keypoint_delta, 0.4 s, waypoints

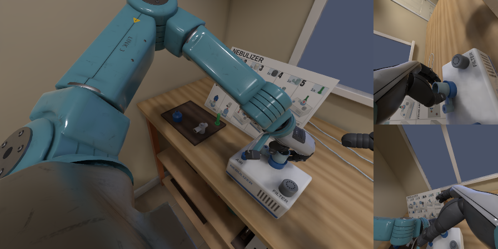R 239 132 152, -47 42 78, 85 -4 53, 96, tips 15 -12 123, 21 106 124, 4 106 125. L 266 360 279, 13 91 38, -96 1 29, 27, tips 16 -26 124, 24 -68 125, 6 -69 125. Base. Head 53 42. Camera 494, 0 67 74, 100 0 0

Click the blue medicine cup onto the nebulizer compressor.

L500506500514501496486501504t503467487i498517495m500516494 B500500500
